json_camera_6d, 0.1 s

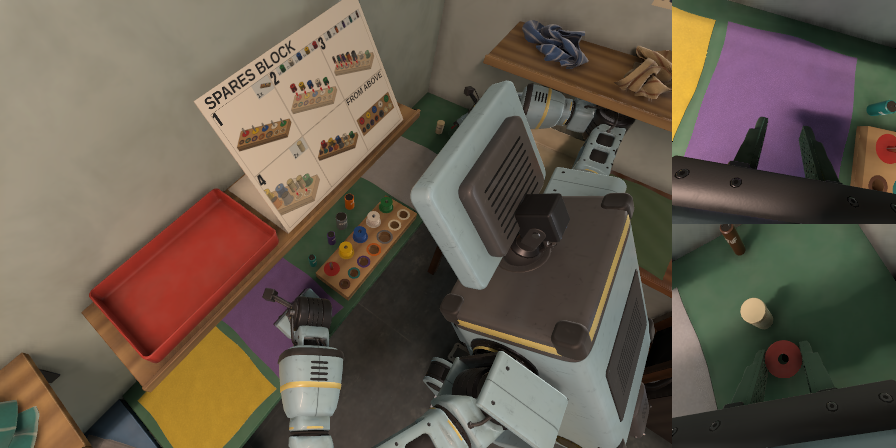R 436 -341 1294, -24 15 96, 80 -53 28, 37. L -119 225 915, -33 20 92, 63 -68 37, 38. Base. Camera 969, -6 -54 -84
{"right": {"position": [0.436, -0.341, 1.294], "rotation": [-0.554, -0.832, -0.006, 0.798, -0.533, 0.282], "gripper": 0.037}, "left": {"position": [-0.119, 0.225, 0.915], "rotation": [-0.699, -0.708, -0.101, 0.633, -0.678, 0.373], "gripper": 0.038}, "base": [0.000, 0.000, 0.000]}

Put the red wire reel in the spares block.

{"right": {"position": [0.412, -0.321, 1.271], "rotation": [-0.562, -0.827, -0.021, 0.787, -0.543, 0.293], "gripper": 0.026}, "left": {"position": [-0.120, 0.225, 0.915], "rotation": [-0.699, -0.708, -0.101, 0.633, -0.678, 0.373], "gripper": 0.038}, "base": [0.000, 0.000, 0.000]}
